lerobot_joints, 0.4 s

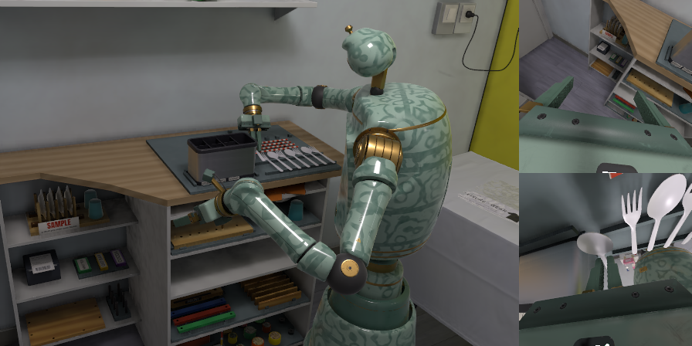R joints 73 59 -62 97 -98 106 -118, 454 -240 80, -25 58 -78, -88 -47 -7, 8. L joints 17 52 -1 122 -138 69 160, 535 298 93, 71 -41 -57, -49 -87 1, 110. Torso joints 274. Base. Camera 228 1472 782, 11 -90 -42, -99 -15 7
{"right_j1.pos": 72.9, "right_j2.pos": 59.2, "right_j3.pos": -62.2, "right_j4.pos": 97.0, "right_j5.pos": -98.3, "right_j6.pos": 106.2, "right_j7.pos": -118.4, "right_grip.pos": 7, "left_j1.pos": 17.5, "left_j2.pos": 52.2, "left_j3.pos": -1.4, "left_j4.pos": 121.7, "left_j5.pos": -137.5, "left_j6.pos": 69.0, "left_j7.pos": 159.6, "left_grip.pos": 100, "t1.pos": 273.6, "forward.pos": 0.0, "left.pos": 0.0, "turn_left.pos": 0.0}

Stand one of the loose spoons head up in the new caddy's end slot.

{"right_j1.pos": 83.6, "right_j2.pos": 58.3, "right_j3.pos": -64.6, "right_j4.pos": 105.6, "right_j5.pos": -108.4, "right_j6.pos": 113.2, "right_j7.pos": -110.9, "right_grip.pos": 6, "left_j1.pos": 17.5, "left_j2.pos": 52.2, "left_j3.pos": -1.4, "left_j4.pos": 121.7, "left_j5.pos": -137.5, "left_j6.pos": 69.0, "left_j7.pos": 159.6, "left_grip.pos": 100, "t1.pos": 273.6, "forward.pos": 0.0, "left.pos": 0.0, "turn_left.pos": 0.0}
